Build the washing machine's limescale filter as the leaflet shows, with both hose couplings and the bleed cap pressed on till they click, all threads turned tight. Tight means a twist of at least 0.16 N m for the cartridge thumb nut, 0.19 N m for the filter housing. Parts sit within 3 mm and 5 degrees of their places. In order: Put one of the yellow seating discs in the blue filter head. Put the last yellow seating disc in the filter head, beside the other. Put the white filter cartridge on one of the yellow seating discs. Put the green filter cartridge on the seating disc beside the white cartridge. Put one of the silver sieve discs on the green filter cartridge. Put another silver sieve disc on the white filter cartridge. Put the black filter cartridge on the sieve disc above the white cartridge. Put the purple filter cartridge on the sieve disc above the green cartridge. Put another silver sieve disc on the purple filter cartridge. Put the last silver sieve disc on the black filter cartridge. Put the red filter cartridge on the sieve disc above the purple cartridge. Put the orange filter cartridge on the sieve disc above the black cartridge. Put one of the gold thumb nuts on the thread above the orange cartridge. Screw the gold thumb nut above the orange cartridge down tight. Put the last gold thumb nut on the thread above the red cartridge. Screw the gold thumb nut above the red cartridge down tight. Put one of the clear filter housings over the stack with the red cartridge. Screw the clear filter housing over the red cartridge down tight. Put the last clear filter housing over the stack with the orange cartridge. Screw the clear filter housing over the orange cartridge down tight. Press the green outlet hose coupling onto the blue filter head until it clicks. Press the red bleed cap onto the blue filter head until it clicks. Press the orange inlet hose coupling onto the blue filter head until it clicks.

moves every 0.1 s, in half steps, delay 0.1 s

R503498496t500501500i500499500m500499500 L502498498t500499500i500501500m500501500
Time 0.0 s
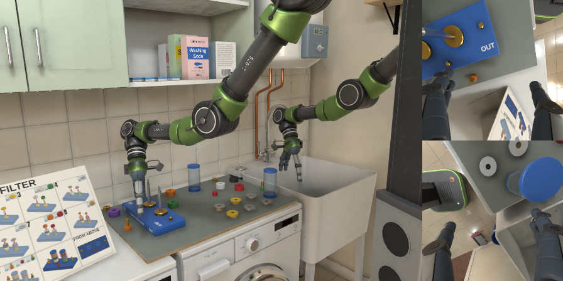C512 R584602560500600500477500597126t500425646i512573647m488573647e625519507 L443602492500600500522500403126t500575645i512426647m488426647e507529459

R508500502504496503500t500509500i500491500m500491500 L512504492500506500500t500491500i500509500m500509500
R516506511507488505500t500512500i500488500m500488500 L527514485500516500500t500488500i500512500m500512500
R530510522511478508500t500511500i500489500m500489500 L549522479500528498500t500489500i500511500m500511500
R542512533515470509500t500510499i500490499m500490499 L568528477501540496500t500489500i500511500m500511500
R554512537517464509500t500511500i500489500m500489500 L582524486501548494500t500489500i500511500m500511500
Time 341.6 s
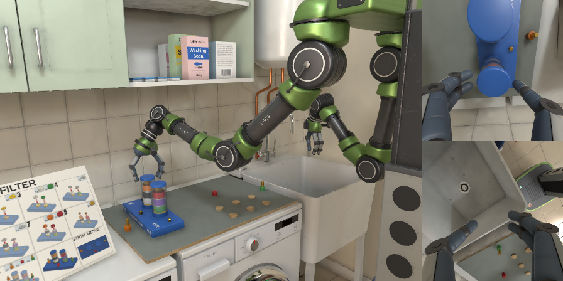C512 R620589604501600500514500401052t500465645i512534647m488534646e655589529 L440595538500600500411500454069t500544646i512457647m488458646e521563494

hold
hold
hold
L502496498
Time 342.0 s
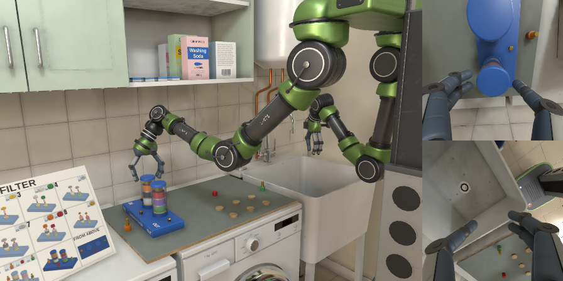C512 R620589604501600500514500401052t500465645i512534647m488534646e655589529 L440594538500600500411500454069t500544646i512457647m488458646e521563494

L502496498
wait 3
L502500498500478500500t500496500i500505500m500505500
L502502498500456500500
L502500498500438500500t500496500i500505500m500505500
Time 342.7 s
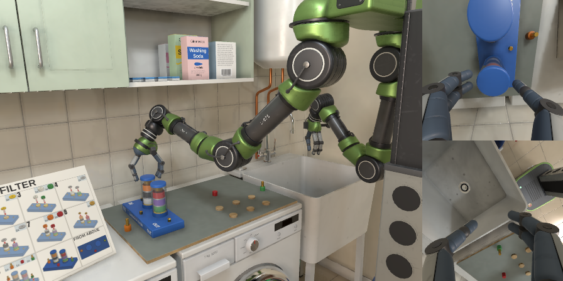C512 R620589604501600500514500401052t500465645i512534647m488534646e655589529 L440594538500600500415500447064t500541646i512460647m488461646e520562495

L502500498500428500500t500495500i500505500m500505500
L503498496500426500500t500495500i500505500m500505500
L503498496498428500500t500495500i500505500m500505500
L503496496498448500500t500500499i500505500m500505500
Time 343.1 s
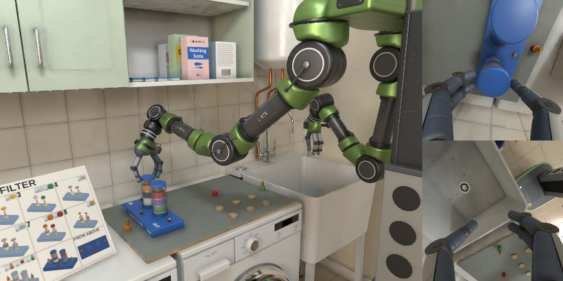C512 R620589604501600500514500401052t500465645i512534647m488534646e655589529 L440595538500600501437501423055t500538646i512465647m488465646e516557499

L503498496498468500500i500505500m500505500
Lt500499500i500501500m500501500
Lt500490499i500504499m500505499
Lt500483497i500510498m500510498
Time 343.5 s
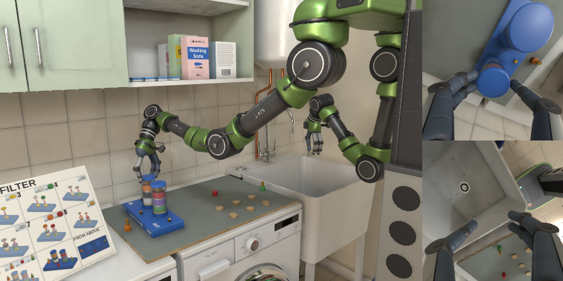C512 R620589604500600500514500401052t500465645i512534647m488534646e655589529 L440595538500600500452500412053t500537646i512468647m488467647e515554500

L500498498t500479495i500515496m500515496
Lt500481495
L502496500500502502500i500516496m500517496
L502496500500516502500
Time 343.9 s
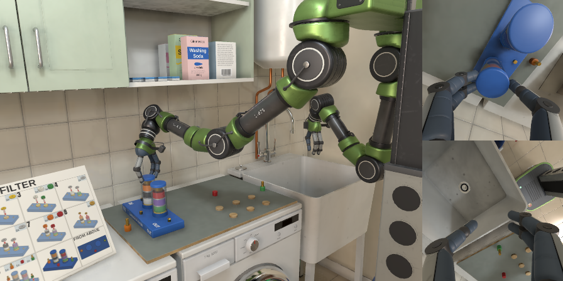C512 R620589604501600500514500401052t500465645i512534647m488534646e655589529 L440595538500600500452500412050t500535645i512468646m488467646e515554500

L502496500500530500500
L502496500500542500500
L500496500500548500500
L500496500500552500500
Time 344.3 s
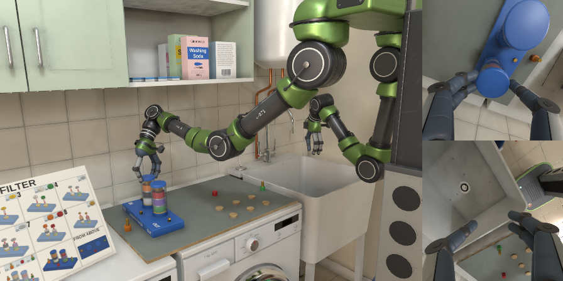C512 R620589604501600500514500401052t500465645i512534647m488534646e655589529 L440595538500600500441500420050t500535645i512468646m488468646e517557498

L502496500502554500500
L502496500502554502500
L502496500502554502500
L502498502500556502500
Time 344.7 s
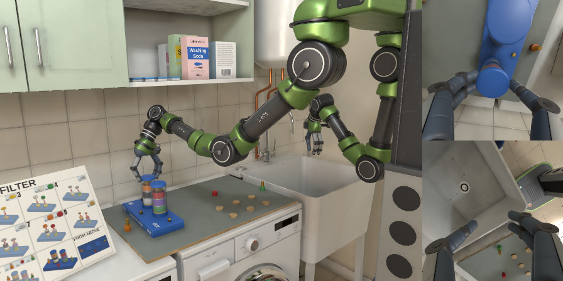C512 R620589604501600500514500401052t500465645i512534647m488534646e655589529 L440595538500600500422500438050t500535645i512468646m488468646e519561496

L502498498500556500500
L504498499500556500500t500481495m500513497
L505498495500556500500
L505498493500556500500
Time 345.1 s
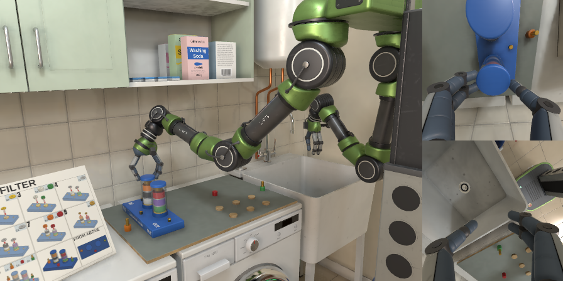C512 R620589604501600500514500401052t500465645i512534647m488534646e655589529 L440595539500600500408500460048t500535645i512467646m488471646e521564494

L506498491500554500500t500481496i500518496m500510498
L506498491498542500500
L507498487498528500500
Li500520496m500506499
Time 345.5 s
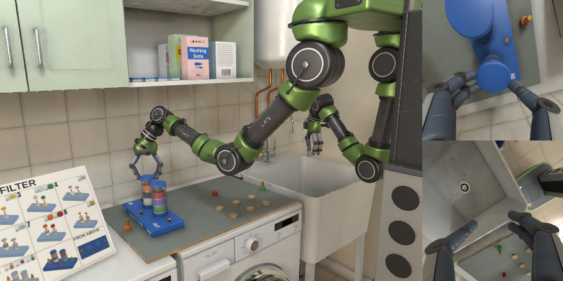C512 R620589604501600500514500401052t500465645i512534647m488534646e655589529 L440595540500600501402500483046t500534645i512466646m488474646e523566492

L505498485
Li500517497m500508498
hold
Lt500486497i500513498m500506498
L505496485t500495499i500505499m500502499
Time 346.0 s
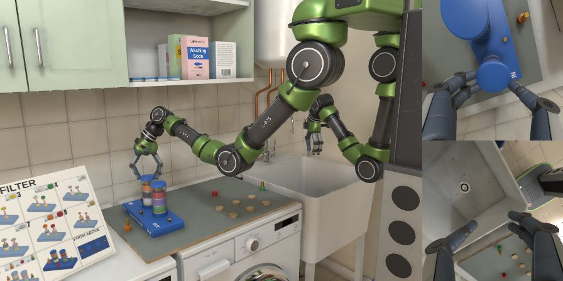C512 R620589604501600500514500401052t500465645i512534647m488534646e655589529 L440595540500600501401500486048t500535645i512466647m488474646e523566491

Lt500501500i500499500m500499500
L505492485t500502500i500498500m500498500
L505484485t500503500i500497500m500497500
L508458491t500503500i500496500m500498500
L516434501t500508500i500494500m500488499
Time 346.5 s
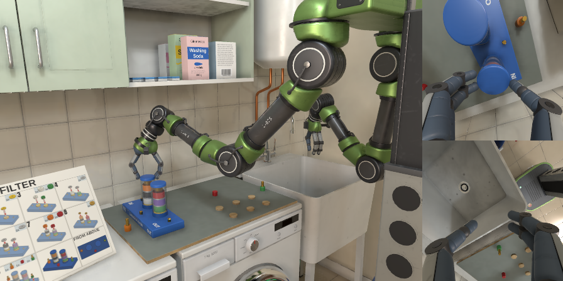C512 R620589603500600500514500401052t500465645i512534647m488534646e655589529 L440592538500600500401500487055t500538645i512463647m488468647e523566491

L547422521500504500500t500507501m500487500
L584432539500506500500t500503501m500491500
L618458554500508500500
L635486559500508498500
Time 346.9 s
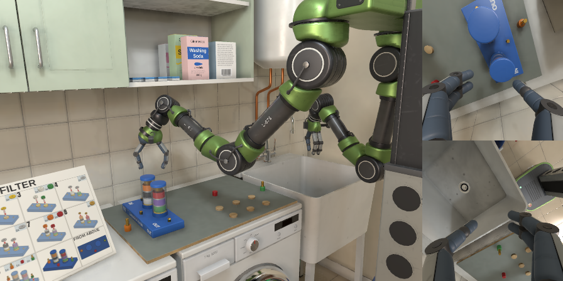C512 R620589604501600500514500401052t500465645i512534647m488534646e655589529 L449582543499600500401499490068t500543646i512459647m488458647e526567494

L643512563500508498500
L644528565500508498500
L642536565498508500500
L642538565500508500500
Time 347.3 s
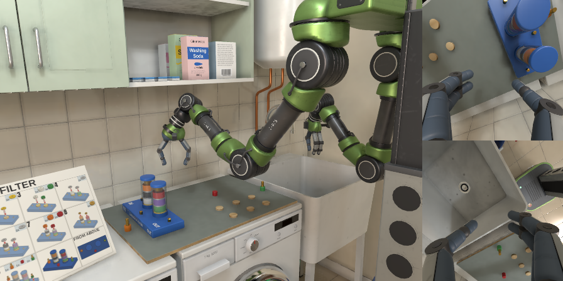C512 R620589604501600500514500401052t500465645i512534647m488534646e655589529 L471585552500600500400500494067t500543646i512459647m488458647e537572496

L643540563500508498500
L643540563500508498500
L643540563500508498500
L642540565500508500500
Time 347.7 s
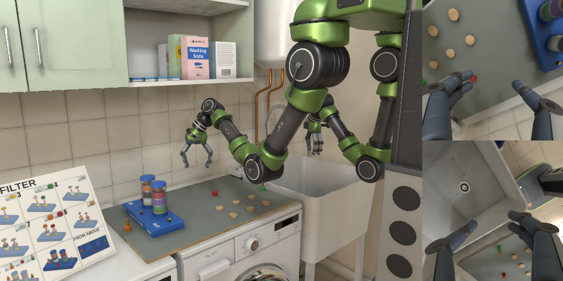C512 R620589604501600500514500401052t500465645i512534647m488534646e655589529 L493591562500600500400500498067t500543646i512459647m488458647e548576496

L642538565500508500500
L642540565500510500500
L643538563500510498500
L643540563500510498500
